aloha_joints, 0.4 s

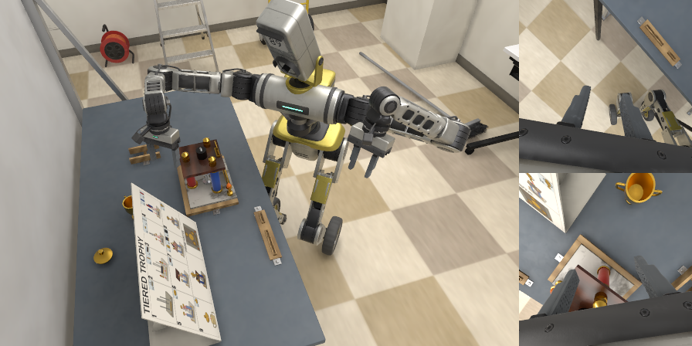R joints 112 62 -90 99 -81 101 36, 450 -316 211, 14 1 -99, 4 -100 0, 79. L joints 120 73 -73 120 -67 109 37, 333 287 293, 28 -9 -95, -29 -96 0, 42. Torso joints 275. Base. Camera 1137 366 1106, -61 -30 -73, -41 91 -4
[2.094, 1.268, -1.274, 2.097, -1.173, 1.907, 0.644, 0.38, 1.955, 1.080, -1.574, 1.728, -1.417, 1.758, 0.626, 0.72, 0.275, 0.000, 0.000, 0.000]

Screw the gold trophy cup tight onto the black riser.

[2.095, 1.268, -1.274, 2.096, -1.173, 1.907, 0.644, 0.38, 1.881, 1.061, -1.563, 1.517, -1.457, 1.671, 0.150, 0.72, 0.275, 0.000, 0.000, 0.000]
